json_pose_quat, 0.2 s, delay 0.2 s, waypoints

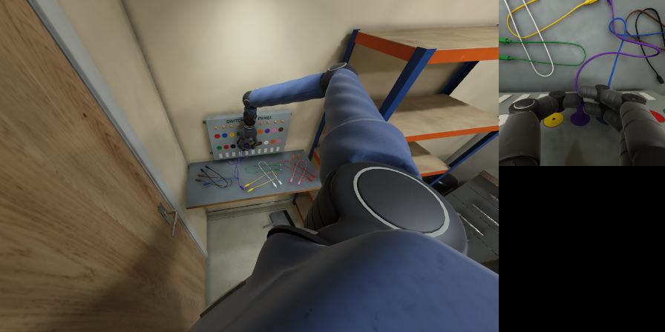R 754 -667 154, 7 4 -100, 60 80 7, 0, tips 0 -13 159, 15 3 160, -15 12 160. Base. Head -44 46. Camera 114 -66 913, 49 -48 -73, -70 -72 0
{"arm": {"position": [0.754, -0.667, 0.154], "rotation": [0.028, 0.316, 0.948, 0.028], "gripper": 0.000, "thumb": [0.000, -0.013, 0.159], "index": [0.015, 0.003, 0.160], "middle": [-0.015, 0.012, 0.160]}, "base": [0.000, 0.000, 0.000], "head": [-0.772, 0.809]}

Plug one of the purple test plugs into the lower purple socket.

{"arm": {"position": [0.760, -0.671, 0.155], "thumb": [0.000, 0.007, 0.145], "index": [0.015, -0.012, 0.150], "middle": [-0.015, -0.007, 0.150]}}
